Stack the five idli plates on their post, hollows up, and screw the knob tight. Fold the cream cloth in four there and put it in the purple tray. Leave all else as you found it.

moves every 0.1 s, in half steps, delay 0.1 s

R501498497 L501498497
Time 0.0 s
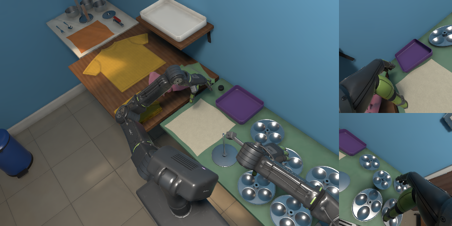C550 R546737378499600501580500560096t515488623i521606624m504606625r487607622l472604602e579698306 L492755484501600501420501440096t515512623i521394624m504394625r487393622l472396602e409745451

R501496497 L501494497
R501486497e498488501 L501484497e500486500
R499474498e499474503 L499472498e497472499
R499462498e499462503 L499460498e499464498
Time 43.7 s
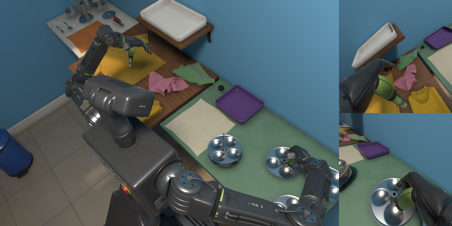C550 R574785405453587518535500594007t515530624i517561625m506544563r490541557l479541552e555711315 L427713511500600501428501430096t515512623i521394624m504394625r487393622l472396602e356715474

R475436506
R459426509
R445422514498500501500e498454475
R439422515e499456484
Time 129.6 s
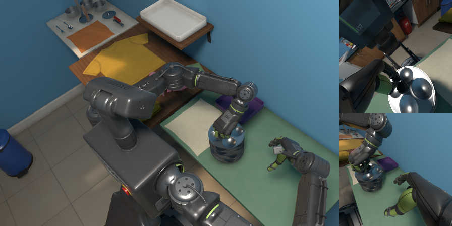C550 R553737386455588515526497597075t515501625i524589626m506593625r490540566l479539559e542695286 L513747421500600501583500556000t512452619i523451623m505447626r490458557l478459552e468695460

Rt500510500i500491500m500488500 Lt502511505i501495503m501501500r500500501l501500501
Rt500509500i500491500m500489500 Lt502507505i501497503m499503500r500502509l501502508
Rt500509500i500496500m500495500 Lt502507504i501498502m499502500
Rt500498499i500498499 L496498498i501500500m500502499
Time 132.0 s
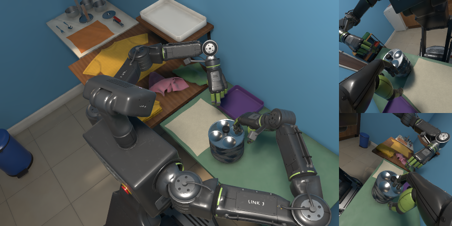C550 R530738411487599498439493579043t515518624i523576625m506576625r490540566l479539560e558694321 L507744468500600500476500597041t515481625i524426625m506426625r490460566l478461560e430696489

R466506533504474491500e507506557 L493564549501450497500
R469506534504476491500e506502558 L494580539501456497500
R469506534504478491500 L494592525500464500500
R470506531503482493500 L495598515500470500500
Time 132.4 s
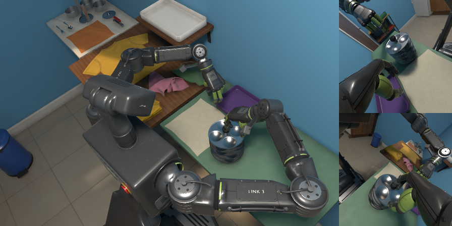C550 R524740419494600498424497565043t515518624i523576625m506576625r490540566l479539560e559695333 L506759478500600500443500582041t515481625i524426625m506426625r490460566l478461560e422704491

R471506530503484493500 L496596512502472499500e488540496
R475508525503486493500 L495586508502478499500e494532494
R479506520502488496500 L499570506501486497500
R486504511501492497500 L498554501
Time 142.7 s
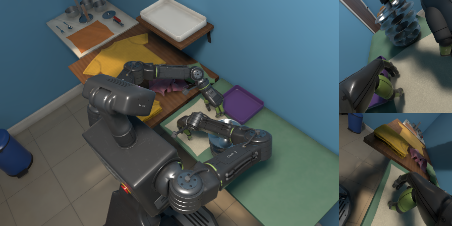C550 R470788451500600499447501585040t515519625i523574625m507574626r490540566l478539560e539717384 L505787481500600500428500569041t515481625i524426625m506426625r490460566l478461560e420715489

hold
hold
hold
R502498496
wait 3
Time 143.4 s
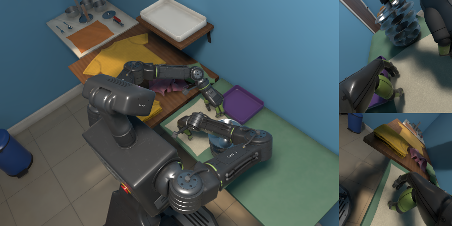C550 R470788451500600499448501585040t515519625i523574625m507574626r490540566l478539560e539717383 L505787481500600500428500569041t515481625i524426625m506426625r490460566l478461560e420715489

R497498499 L499498498
R495502503503498501500 L499500503
R494504506 L500504507
R498506504503500501500 L500506504
R500506500 L501504497
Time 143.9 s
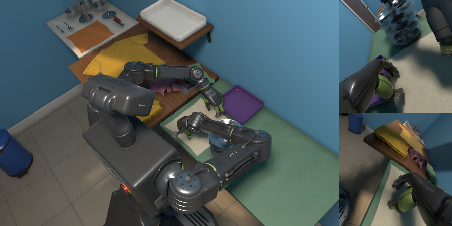C550 R469789452500600500447500585040t515519625i523574625m507574626r490540566l478539560e538719384 L505788483500600500428500569041t515481625i524426625m506426625r490460566l478461560e421716489

R501506497 L500504496
R501506497 L500506496
R501508497 L501506497
Rt500501500 L500504500
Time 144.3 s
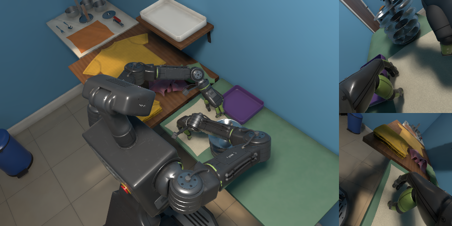C550 R469790453500600501447499585040t515518624i523574625m507574625r490540566l478539560e538719384 L505790482500600500428500569040t515481625i524426625m506426625r490460566l478461560e421717488

L499504498t500499500
Ri501501500
Rt500502500 L499504498
hold
Rm499501500
Ri500501500
R501506494t500506500i500495500m500496500 L499506498t500494499i500504500m500504500
Lt500494500m500505500
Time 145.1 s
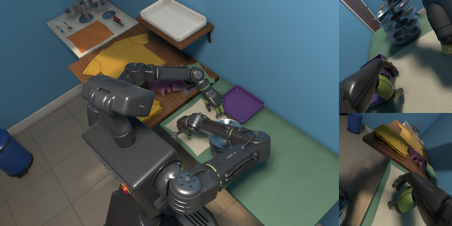C550 R469790453500600501447499585040t515519624i524574625m506574625r490540566l478539560e538719384 L506790482500600500428500569040t515481625i524426625m506426625r490460566l478461560e422717488

R501506497m500495500 Li500504500
Rt500505500i500495500m500495500 Lt499496500i500504500m500504500
Rt500505500i500495500m500495500 Lt499495500i500504500m500504500
Rt500505500i500495500m500495500 Li500504500m500504500
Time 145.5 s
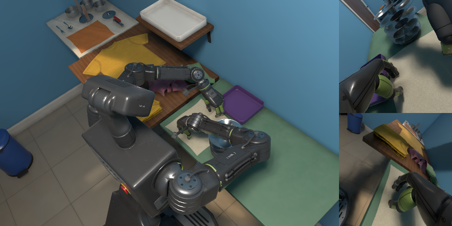C550 R469790453500600501447500585030t515523625i524568625m506568625r490540566l478539560e538719384 L506790483500600500428500569031t516477625i524431625m506432625r490460566l478461560e422717488

Rt500506500i500495500m500495500 Lt499495500i500504500m500504500
Rt500506500i500495500m500495500 L498504497t499494499i500504500m500504500
Rt500506500i500495500m500495500 Li500504500m500504500
R500506496t500507499i500495500m500495500 Lt500494500i500504500m500504500
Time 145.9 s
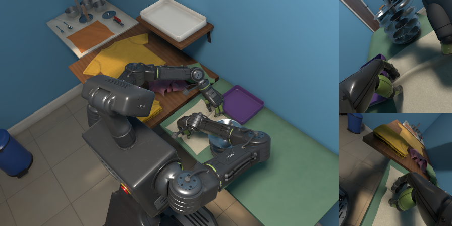C550 R469790453500600500447500585020t515526625i524562625m506562625r490540566l478539560e538719384 L505790483500600500428500569021t515473624i524436625m506437625r490460566l478461560e422717488

R500504496t500507499i500495500m500495500 L499504498i500504500m500504500
Rt501507500i500495500m500495500 L499506498t500497500i500504500m500504500
R501506497i500495500m500495500 L498506497t499495500i500504500m500504500
Rt500505500i500495500m500495500 Lt499495500i500505500m500504500
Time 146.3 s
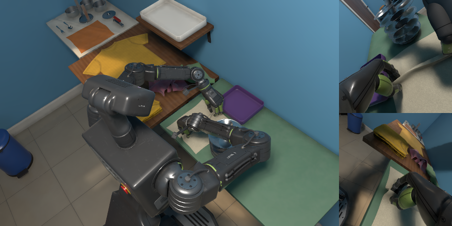C550 R469790453500600501447499585007t515533625i524556626m506556625r490540566l478539560e538719384 L506790483500600500428500569013t516469624i524441625m506442625r490460566l478461560e422717488

Rt500506500i500494500m500495500 Lt499495500i500505500m500504500
Rt500507500i500494500m500495500 Lt500494499i500505500m500504500
Rt500508500i500494499m500494500 Lt500493499i500505500m500505500
Rt500510499 L500504496i500505500m500505500
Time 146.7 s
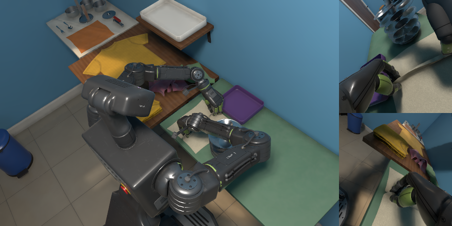C550 R469790453500600501447499585000t515536626i524550626m506550626r490540566l478539560e538719384 L506790483500600500428500569004t515465625i524447625m506447625r490460566l478461560e422717488

Rt501515495i498494498m499495497 Lt499495500i500505499m500505500
R500506496t503530488i495488495m498488493r500501498l501500498 L498506497t499494500i499505499m500505500
Rt505542478i493482491m498482488r500500497 Lt500489497i498506498m499505498r500500499l501500499
Rt506543477i493481490m497481488l501500497 Lt502473489i495513495m498512493r500500497l501500497
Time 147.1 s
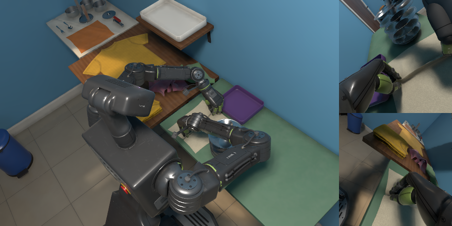C550 R469790453500600501447499585000t515538626i523548625m507549626r490540565l479539559e538719384 L506789482500600500428500569000t516464626i525450626m507450626r490460566l478461560e422717488

R500506496r500500497 L497506499t504461479i493520490m497519488
Rr500500497l501500497 Lt505459478i493520490m497519488r500500497l501500497
Lr500500497l501500497
Rr500500497l500500498
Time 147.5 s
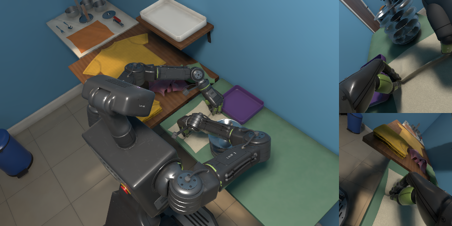C550 R469790453500600501447499585000t515538626i524547625m507549626r490540561l479539556e538719384 L506789482500600500428500569000t515463625i524451625m507452625r490460563l479461556e422717488

Rl500500498 Lr500500497l500500498
Rr500501497l500500498 Lr500499497l500500498
Rl500501498 Ll500500498
R500502496r500501498 L499500498r500499497l500499498
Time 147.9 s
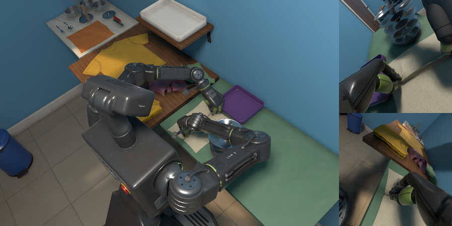C550 R469790453500600501447499585000t515538626i524547625m507549626r490540558l479540553e538719384 L506789482500600500428500569000t515463625i525451625m506452625r490459559l479461553e421717488

R502486496r500501499l500501499 L496484498
R503466498r500501499l500501499 L495464496r500499498
R503442498r500501499 L498440494l500499499
R502428496r500501499l500501499 L499424491r500499499
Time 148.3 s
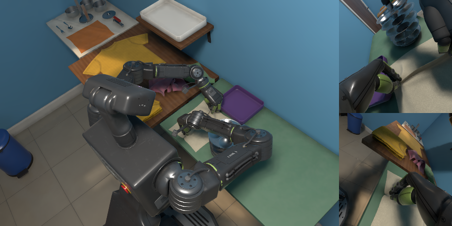C550 R470783453500600501447499585000t515538626i524547625m507549626r490541557l478541552e540715384 L505783482500600500428500569000t515462625i525452625m506452625r490458557l479460552e419714490

R501420494r500502499 L502418492r499499499l500499499e495458510
R505420492 L503418493e496456509
R509422487e516442495 L509422487503500498500l500499500
R513432480 L514434477507500496500r500499500
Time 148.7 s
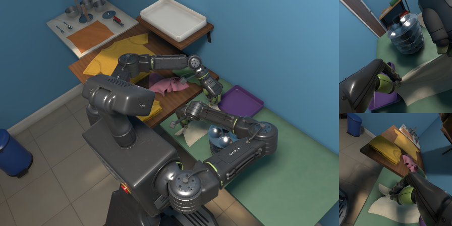C550 R471766452500600501447499585000t515538626i524547625m507549626r490543556l478542551e543704383 L506765480501600501428500569000t515462625i525452625m506452625r490457556l478459551e417704492

R525452468 L524454463511500491500
R533474455 L530478453513500487500
R535488454498498501500 L531492452513500487500
R529496463 L526496462512500490500
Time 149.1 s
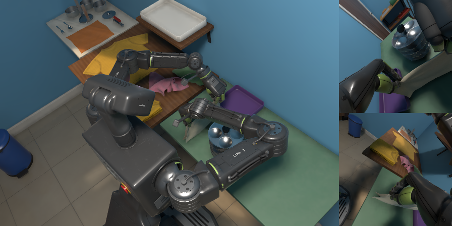C550 R478759444500600500447499585000t515538626i524547625m507549626r490543556l478542551e549698374 L512759472509599510428500569000t515462625i525452625m506452625r490457556l478458551e419701492

R513500480 L513498480507500493500
hold
hold
hold
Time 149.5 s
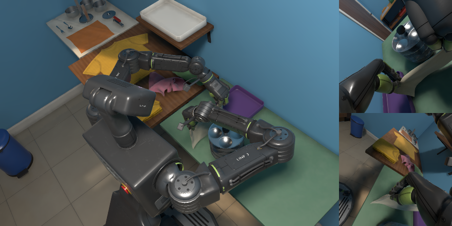C550 R479759441499600500446500584000t515538626i524547625m507549626r490543556l478542551e551698372 L514759470512598513428500569000t515462625i525452625m506452625r490457556l478458551e420700492

hold
L500498496
L501498494
hold
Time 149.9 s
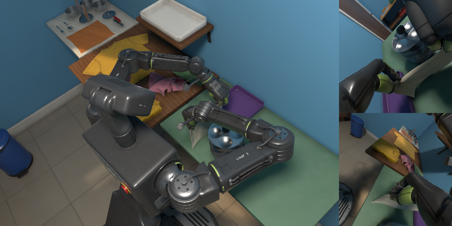C550 R479759441499600500446500584000t515538626i524547625m507549626r490543556l478542551e551698372 L514759470512598513428500569000t515462625i525452625m506452625r490457556l478458551e420700492

hold
hold
hold
hold
